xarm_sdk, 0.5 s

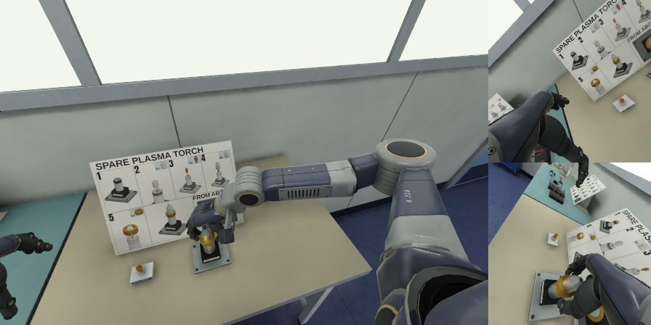R 432 -6 107, 0 0 -100, 44 90 0, 46, tips 15 16 124, 24 77 125, 6 77 125, -10 40 64, -21 39 58. L 378 334 212, 0 0 -100, -100 0 0, 96, tips 15 12 123, 21 -106 124, 4 -106 125, -13 -107 122, -28 -104 102. Base. Camera 116 -23 618, 75 -21 -63, -27 -96 0
right.set_servo_cartesian([432.1, -5.7, 106.7, 180.0, -0.1, 154.2])
right.set_gripper_position(406)
right.move_thumb(14.7, 16.3, 124.5)
right.move_index(24.1, 77.1, 125.4)
right.move_middle(6.0, 77.2, 125.1)
right.move_ring(-10.1, 40.2, 64.2)
right.move_little(-21.1, 38.8, 58.1)
left.set_servo_cartesian([378.3, 333.6, 212.4, 179.9, -0.1, -90.0])
left.set_gripper_position(850)
left.move_thumb(15.1, 12.0, 123.1)
left.move_index(21.1, -105.7, 124.2)
left.move_middle(4.0, -106.2, 125.3)
left.move_ring(-12.5, -106.9, 121.5)
left.move_little(-28.1, -104.4, 102.2)
base.move(0.0, 0.0, 0.0)

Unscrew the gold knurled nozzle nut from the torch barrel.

right.set_servo_cartesian([430.8, -4.9, 105.6, 180.1, -0.1, 110.9])
right.set_gripper_position(409)
right.move_thumb(14.9, 15.8, 124.5)
right.move_index(24.2, 76.6, 125.3)
right.move_middle(5.9, 76.5, 125.0)
right.move_ring(-10.1, 40.2, 65.8)
right.move_little(-21.2, 38.8, 59.7)
left.set_servo_cartesian([378.2, 333.8, 211.9, 179.9, 0.0, -90.0])
base.move(-0.2, 0.1, 0.0)
